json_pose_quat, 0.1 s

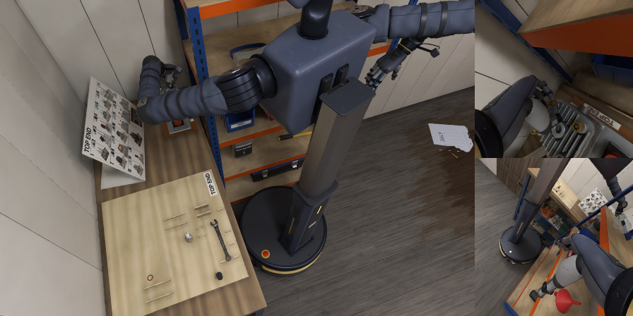R 18 -467 243, 0 0 -100, 13 99 0, 96, tips 15 -12 123, 21 106 124, 4 106 125, -13 107 122, -28 104 102. L 635 208 169, 0 0 -100, -70 72 0, 2, tips 19 -34 106, 19 -58 109, 6 -45 63, -10 -43 56, -22 -42 51. Base. Camera -420 559 1135, 47 -30 -83, -58 -81 -4
{"right": {"position": [0.018, -0.467, 0.243], "rotation": [0.001, -0.066, -0.998, -0.001], "gripper": 0.096, "thumb": [0.015, -0.012, 0.123], "index": [0.021, 0.106, 0.124], "middle": [0.004, 0.106, 0.125], "ring": [-0.013, 0.107, 0.122], "little": [-0.028, 0.104, 0.102]}, "left": {"position": [0.635, 0.208, 0.169], "rotation": [0.000, -0.377, 0.926, 0.001], "gripper": 0.002, "thumb": [0.019, -0.034, 0.106], "index": [0.019, -0.058, 0.109], "middle": [0.006, -0.045, 0.063], "ring": [-0.010, -0.043, 0.056], "little": [-0.022, -0.042, 0.051]}, "base": [0.000, 0.000, 0.000]}

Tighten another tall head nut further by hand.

{"right": {"position": [0.018, -0.467, 0.242]}, "left": {"position": [0.634, 0.208, 0.170], "rotation": [0.000, -0.348, 0.938, 0.001], "gripper": 0.001, "thumb": [0.018, -0.047, 0.100], "index": [0.021, -0.042, 0.099], "ring": [-0.010, -0.044, 0.055]}}
